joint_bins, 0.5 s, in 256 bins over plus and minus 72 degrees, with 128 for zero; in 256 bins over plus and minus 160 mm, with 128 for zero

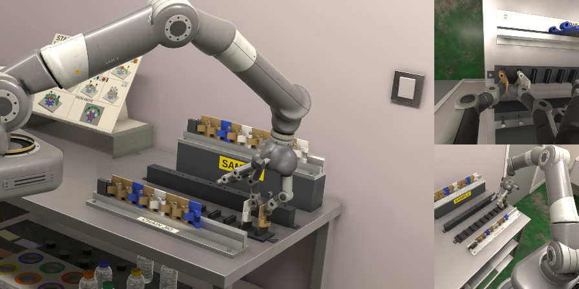R joints 31 56 17 73 -26 67 -138, 682 -197 96, -3 15 -99, -23 96 16, 3, tips 0 -14 176, 30 125 157, 0 12 178, -30 121 161. Torso joints 865. Base. Camera -623 -1369 775, 66 69 -29, 74 -67 8

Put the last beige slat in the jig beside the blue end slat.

128 126 128 128 128 130 128 0 128 144 119 128 123 133 128 102 112 128 120 134 128 128 128 128
